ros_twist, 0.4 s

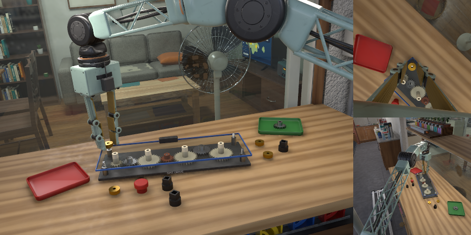R 742 784 73, 0 0 -100, 52 -85 0, 37. Base. Camera -227 786 495, 91 -22 -36, -26 -96 -7

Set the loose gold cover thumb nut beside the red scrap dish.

twist: {linear: {x: 0.000, y: 0.000, z: 0.000}, angular: {x: 0.00, y: 0.00, z: -1.54}}
gripper: {position: 0.037}
cmd_vel: {linear: {x: 0.000, y: 0.000}, angular: {z: 0.000}}
